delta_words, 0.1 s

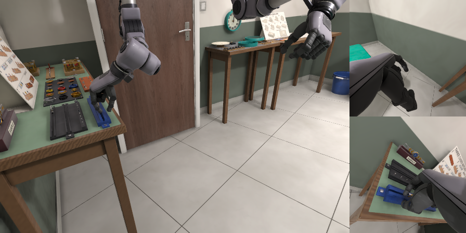R -265 296 651, -14 98 12, -98 -13 -13, 5, tips 15 32 124, 22 60 126, 5 43 74, -11 40 66, -27 37 60. L 303 140 586, -63 77 8, 3 -7 100, 32, tips 15 -14 109, 24 -79 111, 5 -43 74, -11 -40 66, -27 -38 59. Base. Camera 1197, -3 47 88, 100 6 0

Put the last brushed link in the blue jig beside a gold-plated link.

R left 2 away 3 open 1t500500500i500500500m500500500r500500500l500500500 L right 0 open 1t500500500i500500500m500500500r500500500l500500500 B500500500
